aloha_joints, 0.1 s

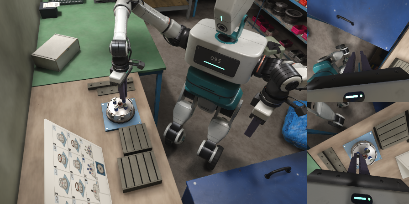R joints -36 136 38 99 -55 77 110, 453 -293 108, 0 0 -100, 97 24 0, 9. L joints 142 48 -117 102 -55 98 -51, 399 249 206, 0 0 -100, 99 -17 0, 20. Torso joints 279. Base. Camera 989 171 855, -58 -33 -74, -54 84 5
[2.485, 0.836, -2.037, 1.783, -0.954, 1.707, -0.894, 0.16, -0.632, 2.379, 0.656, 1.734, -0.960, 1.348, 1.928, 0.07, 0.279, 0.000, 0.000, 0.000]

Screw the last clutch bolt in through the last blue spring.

[2.485, 0.836, -2.037, 1.782, -0.953, 1.708, -0.894, 0.16, -0.624, 2.387, 0.646, 1.738, -0.960, 1.341, 2.418, 0.00, 0.279, 0.000, 0.000, 0.000]
